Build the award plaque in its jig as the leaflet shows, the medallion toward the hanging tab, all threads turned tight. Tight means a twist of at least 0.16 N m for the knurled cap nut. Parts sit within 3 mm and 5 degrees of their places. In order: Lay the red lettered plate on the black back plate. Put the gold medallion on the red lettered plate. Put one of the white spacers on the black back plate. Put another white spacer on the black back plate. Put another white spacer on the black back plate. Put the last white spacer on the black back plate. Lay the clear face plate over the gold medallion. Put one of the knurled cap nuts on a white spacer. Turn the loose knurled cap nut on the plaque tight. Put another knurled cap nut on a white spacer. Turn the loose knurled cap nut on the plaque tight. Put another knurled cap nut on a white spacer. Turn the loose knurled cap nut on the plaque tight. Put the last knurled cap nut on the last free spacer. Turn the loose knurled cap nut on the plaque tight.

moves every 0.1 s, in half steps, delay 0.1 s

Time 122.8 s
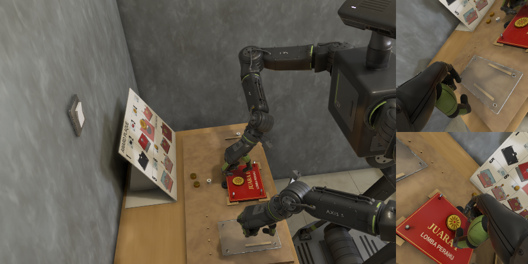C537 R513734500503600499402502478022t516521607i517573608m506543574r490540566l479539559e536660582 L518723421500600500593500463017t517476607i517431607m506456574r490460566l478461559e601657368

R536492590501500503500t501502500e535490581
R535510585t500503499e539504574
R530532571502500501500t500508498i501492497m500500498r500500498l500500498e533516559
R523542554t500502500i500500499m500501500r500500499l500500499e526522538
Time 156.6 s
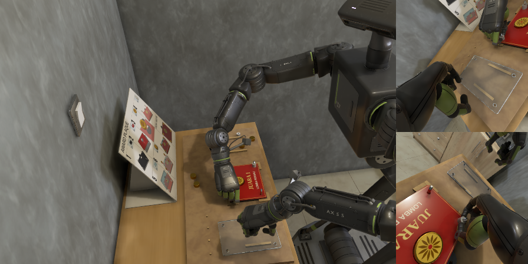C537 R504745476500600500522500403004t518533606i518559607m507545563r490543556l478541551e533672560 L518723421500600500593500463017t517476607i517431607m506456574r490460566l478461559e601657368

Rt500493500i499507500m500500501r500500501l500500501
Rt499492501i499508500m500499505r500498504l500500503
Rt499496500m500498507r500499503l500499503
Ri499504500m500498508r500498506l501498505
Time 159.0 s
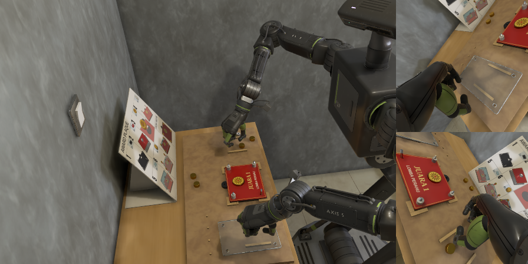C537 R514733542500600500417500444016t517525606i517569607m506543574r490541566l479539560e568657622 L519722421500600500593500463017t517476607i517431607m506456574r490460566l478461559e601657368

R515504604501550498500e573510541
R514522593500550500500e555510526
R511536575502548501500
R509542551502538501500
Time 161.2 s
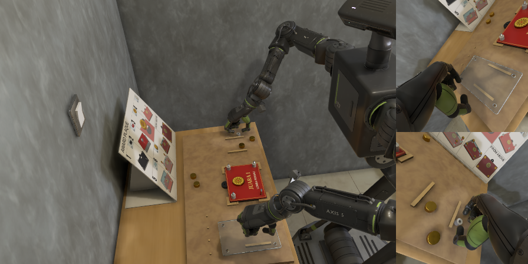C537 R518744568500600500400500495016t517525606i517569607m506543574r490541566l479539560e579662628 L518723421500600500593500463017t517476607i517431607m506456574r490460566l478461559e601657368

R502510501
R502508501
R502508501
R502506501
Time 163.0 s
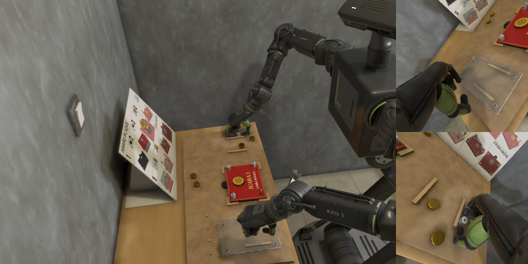C537 R518748568500600500400500496013t517527607i517567608m506543574r490541566l479539560e578664627 L518723421500600500593500463017t517476607i517431607m506456574r490460566l478461559e601657368

R501494503t501504498i501496498m500500498r500500498l500501498
Rt501504498i501497497m500500497r500500497l501500497
R502498501m500500497l501500497
Rt500501501i500497501m500500502r500500502l500500502
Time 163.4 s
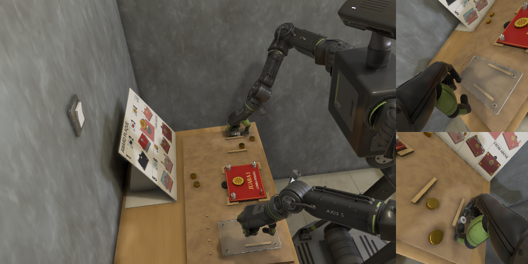C537 R518748568500600500400500495004t518533605i518561606m506543571r490541564l479539557e578664628 L518722421500600500593500463017t517476607i517431607m506456574r490460566l478461559e601657368

Rt499498501i499502501
Rt500499500i500500501m500500502r500500501l500500502
Rt500503499i501496499m500500497r500500497l500500497
R502496501l501500497
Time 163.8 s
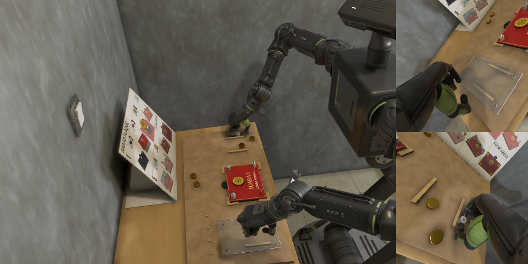C537 R518748568500600500400500495005t518533605i518561607m506543573r490541565l479539559e578664628 L518723421500600500593500463017t517476607i517431607m506456574r490460566l478461559e601657368

R502492501t500503501i500497501m500500501r500500501l500500501
R502482501t500501500i499500500l500500502
R502460501500506500500t500503499i500498499m500501500r499500500l500501500
R504440495500512500500i501497498m500500497r500500497l501500497
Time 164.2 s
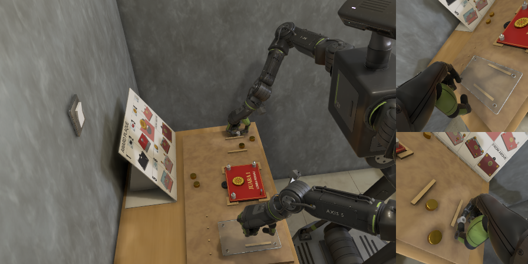C537 R518743568500600500400500497003t518534606i518561608m506543573r490540565l479539559e580662628 L518723421500600500593500463017t517476607i517431607m506456574r490460566l478461559e601657368

R507434473500518500500t500504498i501495498l501500497
R510442444500522500500m500500497r500500497l501500498
R512464418500526500500m500500497r500500497l500500498e410492454
R516488400500526500500m500500497l500500498e383498426
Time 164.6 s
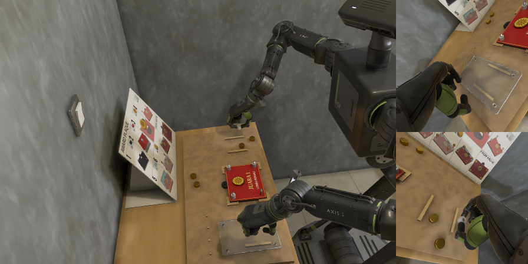C537 R519732557500600500401500513002t518534606i518560608m506543569r490540561l479540555e570660623 L519722421500600500593500463017t517476607i517431607m506456574r490460566l478461559e601657368

R516498394500526500500m500500497r500500497l500500498
R516498394501526498500m500500497l500501498
R517498396501524498500m500500497r500501497l500501498
R519500397500524500500e417522374
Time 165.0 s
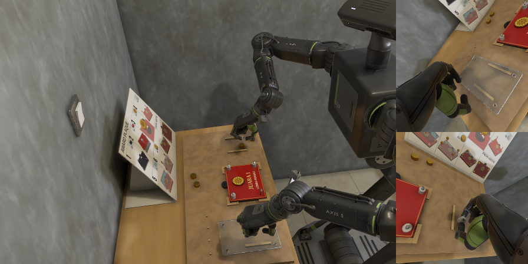C537 R522732535500600500405500532002t518534606i518560608m506543565r490540558l479540553e546664601 L518723421500600500593500463017t517476607i517431607m506456574r490460566l478461559e601658368

R517500396500526500500m500501498l500501498e431522370
R518498394498526499500r499501499e443500364
R518498394498524499500e457488360
R516496398500524500500e474502365
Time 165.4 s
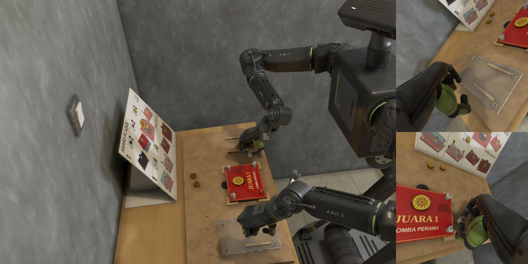C537 R525732511500600500413500549003t518534606i518560608m506544563r490542557l478541551e533665571 L518723421500600500593500463017t517476607i517431607m506456574r490460566l478461559e601657368

R518498399501526498500m500501499r500502499l500501500e489524379
R518498401498526499500e500524382
R516500404498524499500e511530390
R514502412500524500500
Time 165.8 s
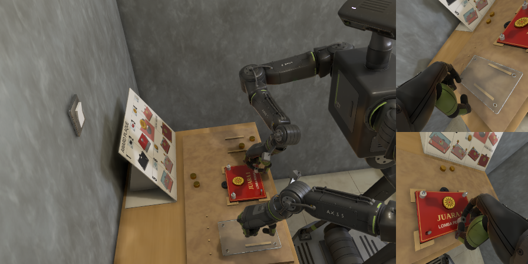C537 R529732489500600500424500565003t518534606i518560608m506545562r490543556l478542551e533670545 L518723421500600500593500463017t517476607i517431607m506456574r490460566l478461559e601657368

R512512437500520500500
R509522459497514501500
R504516482497506501500
hold
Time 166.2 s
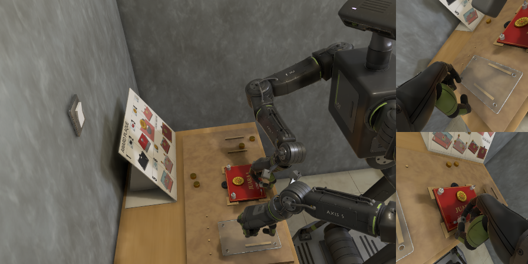C537 R530735478500600500432500573003t518534606i518560608m506545562r490543556l478542551e536675533 L518723421500600500593500463017t517476607i517431607m506456574r490460566l478461559e601657368

hold
R501498503
hold
hold
hold
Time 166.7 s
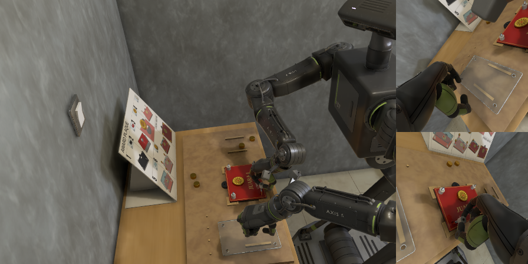C537 R530735479500600500432500573003t518534606i518560608m506545562r490543556l478542551e536675533 L518723421500600500593500463017t517476607i517431607m506456574r490460566l478461559e601657368

hold
R501498504
hold
hold
hold
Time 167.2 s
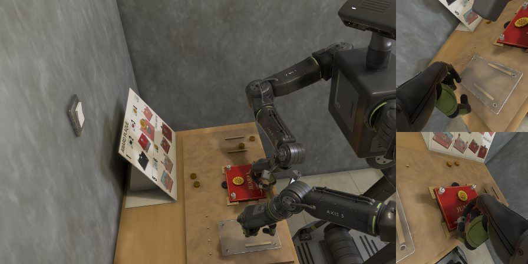C537 R530735479500600500432500573003t518534606i518560608m506545562r490543556l478542551e536675534 L518723421500600500593500463017t517476607i517431607m506456574r490460566l478461559e601657368

R502500501
R502504501
R502506501
R502504501
R502504501e503510497
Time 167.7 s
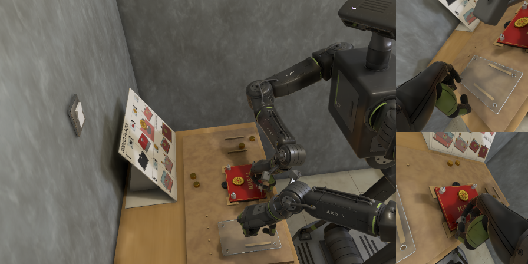C537 R530737478500600500432500573003t518534606i518560608m506545562r490543556l478542551e536676533 L518723421500600500593500463017t517476607i517431607m506456574r490460566l478461559e601657368

R502504501e503510497
R501504503e503510497
R501506503e503508499
R501508503e503510497
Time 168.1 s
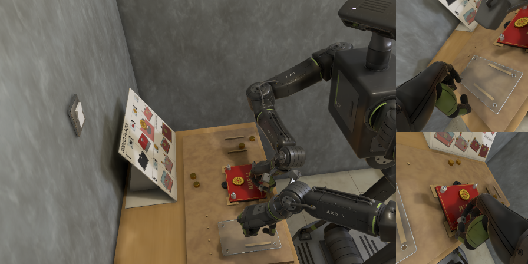C537 R530738478500600500432500573003t518534606i518560608m506545562r490543556l478542551e537678534 L518723421500600500593500463017t517476607i517431607m506456574r490460566l478461559e601657368

R501508503e505516497
R501508503
R501510503
R501510503
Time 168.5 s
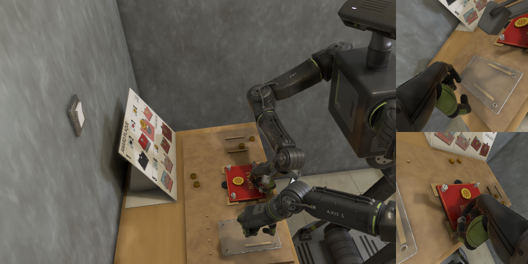C537 R530741478500600500432500573003t518534606i518560608m506545562r490543556l478542551e538681534 L518723421500600500593500463017t517476607i517431607m506456574r490460566l478461559e601657368

R501510503e505514497
R504510501e505516497
R503508503e505514497
R501506503
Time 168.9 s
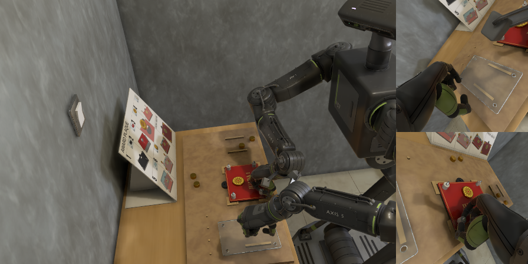C537 R530743478500600500432500573003t518534606i518560608m506545562r490543556l478542551e538683534 L518723421500600500593500463017t517476607i517431607m506456574r490460566l478461559e601657368

R501504503
R502504501
R502502501
hold
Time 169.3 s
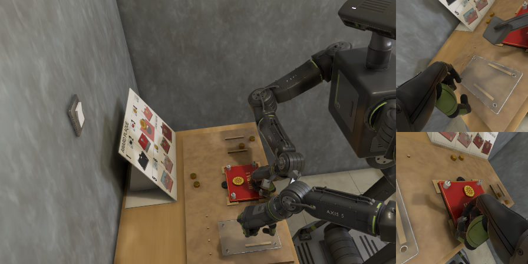C537 R530744478500600500432500573003t518534606i518560608m506545562r490543556l478542551e539684534 L518723421500600500593500463017t517476607i517431607m506456574r490460566l478461559e601657368

hold
Rt500502500i500498499 L510502503500492500500t500495500i500505500
Rt500501500i500499500 L516508501500482500500
Rt500498500i500502500 L521512500500478500500t500499500i499500500
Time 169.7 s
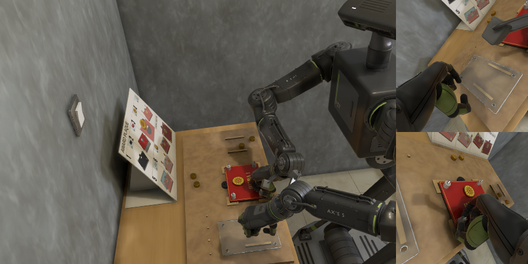C537 R530744478500600500432500573004t518534606i518560608m506545562r490543556l478542551e539684534 L520724421500600500595500469012t517472607i517434608m506456574r490460566l478461559e602658368

R501494503t500496501i500504500 L520512502500476500500t501495498i501504498m500500499r500499499l501500499
R501484503 L520512502500468500500t500499500i500501500m500500501r500499501l501500500
R501472503500498500500t500498500m500500501e492476498 L523514501499462502500t500498498i501506498m500500499r500499500
R501454503500484500500m500499505r500499502l500500503e486460504 L525514502499462502500t500501501i500500501m500500501r500500501l500500501
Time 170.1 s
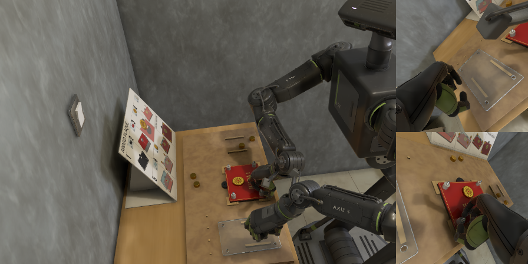C537 R530741478500600500431500573009t518530607i518564608m506545562r490543556l478542551e538682534 L524727421499600500600501492008t517470606i518436607m506456574r490460566l479461559e603659368

R496442499500468500500m500499506r500498506l501498505 L525516502500462500500t501497499i501504499m500500499r500500499l500500499
R474450483500448500500t500499500m500500506r500498504l501497506 L525518502500460500500t500501501i499498501m500500501r500500501l500500501
R447464464499434502500m500500506r500498506l500499503e490472518 L525520502498460499500
R429480454501428503500m500500505r500499505l500500502e496500520 L520520502498460499500r500500501l500500501
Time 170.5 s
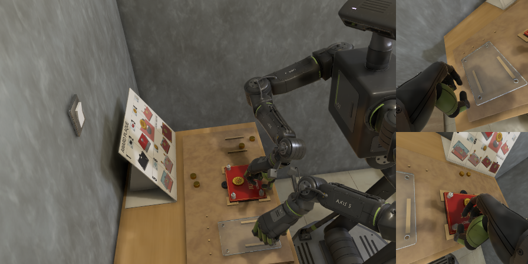C537 R524731474500600500410500544010t518530606i518564608m506544570r490541561l478540556e535673538 L529731420499600500598501522008t517470606i518436607m506457574r490460566l479461560e601661368

R422492449501426503500i499501500m500499504l500500502e500520521 L516520503500460500500i500499501
R421498447499424502500e502530526 L516520501500462500500
R420498449497426501500r500500501e500516519 L516520501500462500500
R420500449497426503500m500500501l500500501 L514518502498460499500
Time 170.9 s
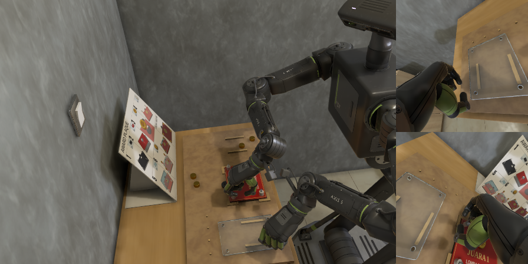C537 R507731462500600501401500489010t518529606i517565608m506543573r490540565l478540558e535677542 L533736420499600500587501549010t517471606i518435608m506456574r490460567l478461560e593663371

R421504451497426503500 L512516502498462499500
R433524459497426501500 L512514502500468500500
R448542466497428503500l501499501 L512514502500472500500e471504512
R464546476497442503500 L510512501498476499500e473506512
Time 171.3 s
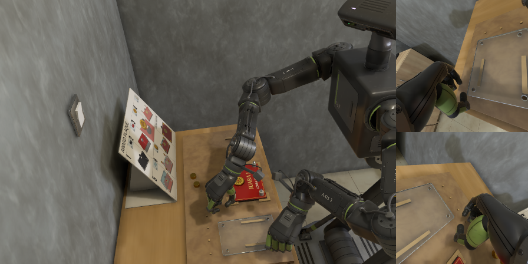C537 R492736452500600501422500438010t518529606i517565608m506543574r490540566l478540559e535678540 L535740420499600499572501570010t517471606i518435608m506456574r490460567l478461560e585666374

R477538486497460503500 L508510502498480499500e478508510
R489524494497478501500
hold
L502496501500500500500
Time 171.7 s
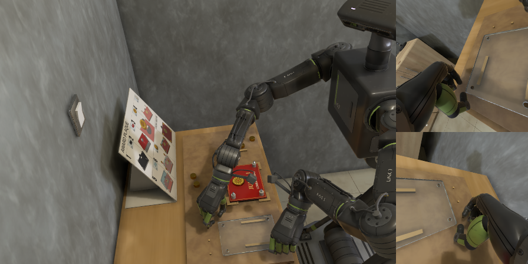C537 R489742450499600499435499424010t518529606i517565608m506543574r490540566l479539560e536680538 L536742420499600499565502576010t517471606i518435608m506456574r490460567l478461560e582667375

L502498501
hold
hold
R503500503 L503500505
R509504505 L507504511
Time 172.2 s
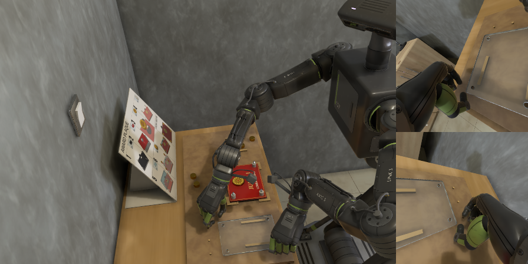C537 R489742450499600499435499424010t518529606i517565608m506543574r490540566l479539560e536681538 L536742420499600499565502576010t517471606i518435608m506456574r490460567l478461560e582667375

R509510505 L507508511
R505512504 L504510506
R504516501 L502512501
R502518501 L502516501
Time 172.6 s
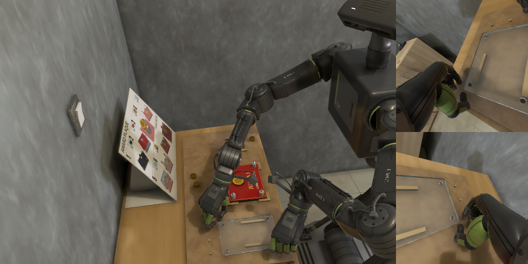C537 R490744451499600499435499424010t518529606i517565608m506543574r490540566l479539560e537683538 L537744422499600499565502576010t517471606i518435608m506456574r490460567l478461560e581669376

R502516501 L501514503
R503510503 L501508503
R503504503 L501504503
R501502503
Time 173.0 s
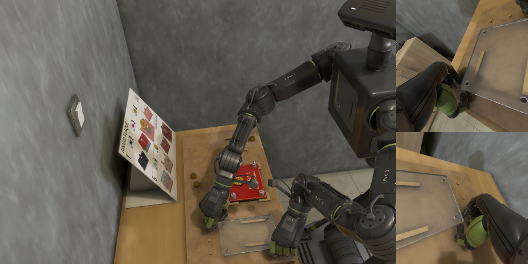C537 R490748450499600499435499424010t518529606i517565608m506543574r490540566l479539560e538684538 L537747421499600499565502576010t517471606i518435608m506456574r490460567l478461560e580670377

R501502503 L501500503
hold
R501502503
Ri500499500 L501500503
hold
Rt500500501
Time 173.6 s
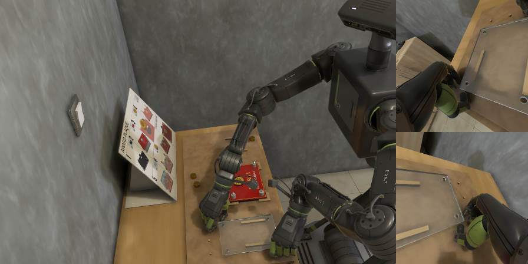C537 R490748450499600499435498424010t518529606i518565608m506543574r490540566l479539560e538684537 L537747422499600499565502576009t517471606i518436607m506456574r490460567l478461560e580670377

Li499500500
Ri500500501
hold
R501498503 L501496503
R504490501 L501490503
R506488500 L497486503
R509490499 L496490507
R511494497 L496494507
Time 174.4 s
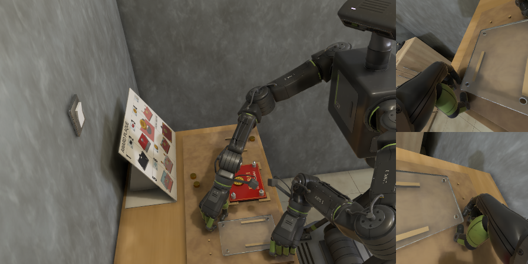C537 R490747450499600499435499424010t518529607i518565608m506543574r490540566l479539560e537684538 L536746422499600499565502576010t517471606i518435608m506456574r490460567l478461560e580670377

R511496497i500500499 L494496506
R509496497498500499500 L492496506
R512498495t500500499i500499499 L491498508t501500500
R515498494 L491498508
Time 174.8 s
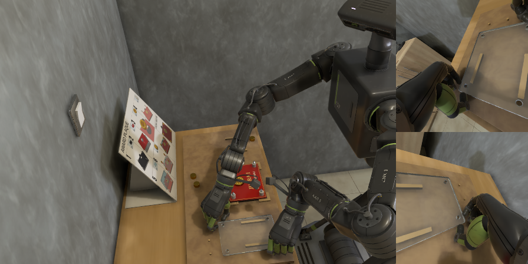C537 R491747450499600499435498424011t517529607i517566608m506544574r490540566l479539560e537684538 L535746423499600499565501576010t516471606i517435608m506456574r490460567l478461560e579670378

R515498492 L491496508i500501500
R516496490t501500500i500496499 L491496508t503500500
Rt501502499 L491496508
Rt501504499i501494497m500500498r500500498l500501498 Lt504499500
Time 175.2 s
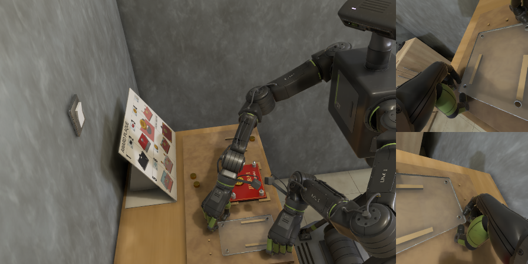C537 R492747449499600499434498425012t516529606i517568609m506544574r490540566l479539560e537684538 L534746423500600499565501576011t515471606i517434608m506456574r490460567l478461560e578670378

R513498492t502507498i502491496m500500497r500500497l501500497 Lt505499500i501502499
Rt502507498m500500497
R516496490t502507498i502490496m500500497r500500497l501500497 Lt506498500i501503499
R516492490m500500497r500500497 L491492508
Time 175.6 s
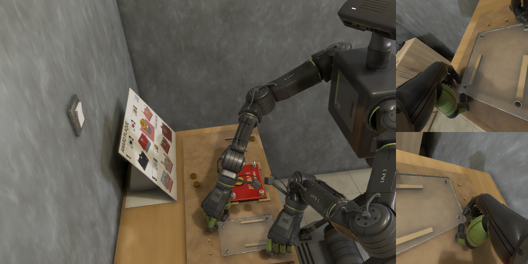C537 R492747450499600499434498425009t516531606i517568609m506544571r490540563l479539557e537684538 L534746423500600499565501576011t515472607i518434608m506456574r490460567l478461560e578670378

R516488490m500500497l500500498 L491486508
R518482489m500500497r500500497l500500498 L491480508t506497499
R518474489t502505498m500500497l500500498 L491472508i500503498
R518468491t502504498i502491496m500500497r500501497l500501498 L491466508t507495498
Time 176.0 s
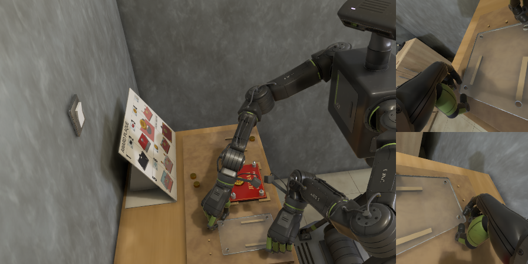C537 R492744450499600499434498425009t516532606i517568609m506544567r490540559l479539554e537683539 L534743423500600498565501576012t516473608i518435608m506456574r490460567l478461560e579669377

R519466494498498499500m500500497l500501498 L491462508501502503500
R519464500500502500500t502503498m500500497 L489460509501506503500t507494498
R522468509500506500500t502503499i501492496m500501498r499501499l500501499 L486464512499510502500t507494497
R525476521498512499500l500501499 L486472517499514502500t508493497e496484501
